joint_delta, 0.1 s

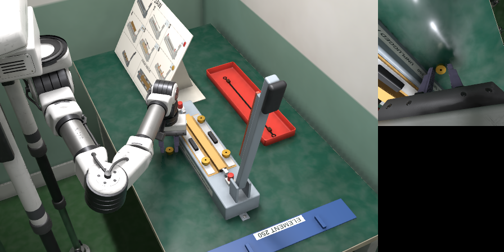R joints 81 81 -101 141 -104 90 -15, 533 -46 27, 0 0 -100, -97 23 0, 33. Torso joints 588. Base. Camera 359 -1028 1055, 17 71 -69, 96 -27 -3

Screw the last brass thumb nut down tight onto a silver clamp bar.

R500500500500500500500485
